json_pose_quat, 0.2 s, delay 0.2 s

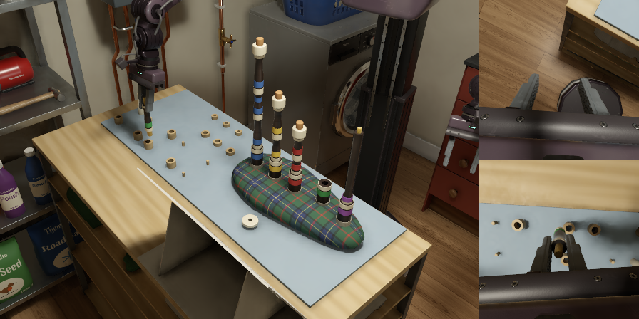R 586 -483 174, 20 -1 -98, -6 -100 0, 19. L 259 350 142, 34 6 -94, 18 -98 0, 56. Base. Camera 1388 502 903, -63 -49 -60, -61 79 0
{"right": {"position": [0.586, -0.483, 0.174], "rotation": [0.002, 0.994, -0.032, 0.100], "gripper": 0.019}, "left": {"position": [0.259, 0.350, 0.142], "rotation": [0.015, -0.981, -0.087, -0.175], "gripper": 0.056}, "base": [0.000, 0.000, 0.000]}

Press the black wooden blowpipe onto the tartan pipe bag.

{"right": {"position": [0.612, -0.388, 0.192], "rotation": [-0.003, 0.995, 0.017, 0.099], "gripper": 0.000}, "left": {"position": [0.260, 0.351, 0.141]}}
